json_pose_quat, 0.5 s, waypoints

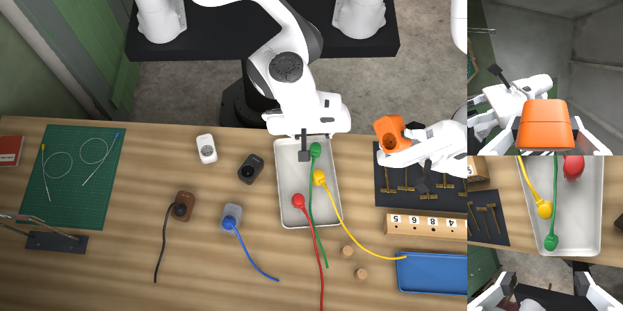R 616 154 163, 6 27 -96, -9 -96 -28, 70. L 683 324 274, 0 -87 50, 0 50 87, 49. Camera 1069 50 1083, -39 -10 -92, -4 100 -9
{"right": {"position": [0.616, 0.154, 0.163], "rotation": [0.138, -0.989, 0.050, -0.023], "gripper": 0.070}, "left": {"position": [0.683, 0.324, 0.274], "rotation": [0.866, 0.499, 0.000, -0.001], "gripper": 0.049}}

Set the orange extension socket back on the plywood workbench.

{"right": {"position": [0.639, 0.124, 0.227], "rotation": [0.301, -0.952, -0.012, 0.056]}, "left": {"position": [0.684, 0.291, 0.273], "rotation": [0.867, 0.499, -0.001, -0.001], "gripper": 0.039}}
